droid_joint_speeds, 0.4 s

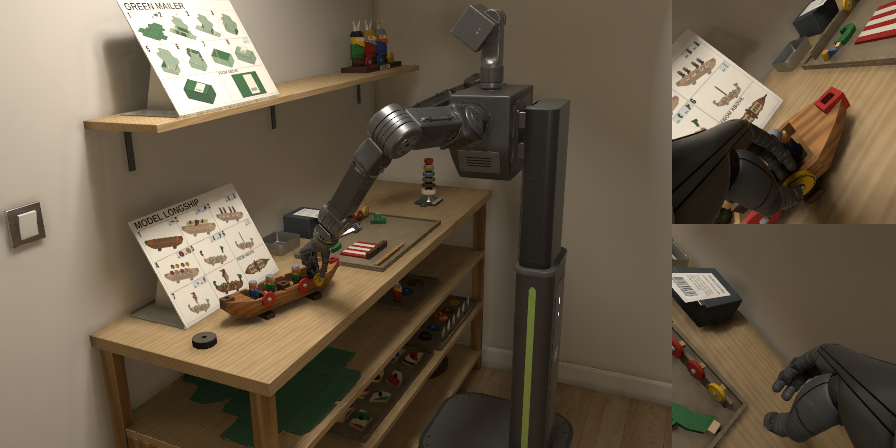R joints 104 64 -123 105 61 -40 49, 551 -302 1026, 0 0 -100, 99 13 0, 20, tips 12 23 105, 20 55 105, 5 56 105, -8 34 55, -18 33 50. L joints -28 103 -23 108 7 1 79, 388 428 918, 1 -2 -100, -93 36 -2, 14, tips 13 -26 104, 20 -53 105, 6 -52 105, -9 -35 49, -19 -34 45. Torso joints 825. Base. Camera -452 1833 1574, 46 -83 -30, -88 -47 -4

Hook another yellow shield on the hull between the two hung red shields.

[-0.50, -0.40, 0.19, -0.29, -0.60, -0.06, 0.77, 0.76, 0.000, 0.000, 0.000, 0.000, 0.000, 0.000, 0.000, 0.000, 0.000, 0.000, 0.000, 0.000, 0.000, 0.000, 0.000, 1.60, 0.01, -1.33, 0.32, 0.01, -0.08, -0.13, 0.84, 0.000, -0.003, 0.000, 0.000, 0.000, 0.000, 0.000, 0.000, 0.000, 0.000, 0.000, 0.000, -0.001, 0.000, 0.006, 0.000, 0.000, 0.000, 0.000]
